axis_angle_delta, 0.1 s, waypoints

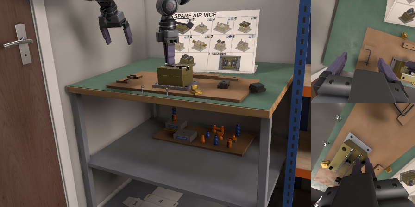R 275 41 104, 0 0 -100, 65 76 0, 16. L 257 270 181, 37 4 -93, 11 -99 0, 94. Base. Camera -798 -549 341, 80 50 -32, 51 -86 -6

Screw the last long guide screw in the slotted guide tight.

right rotation: 0.00 0.01 1.00 39.0
left position: 0.0 0.0 -0.1
base: 0.0 0.0 -0.1
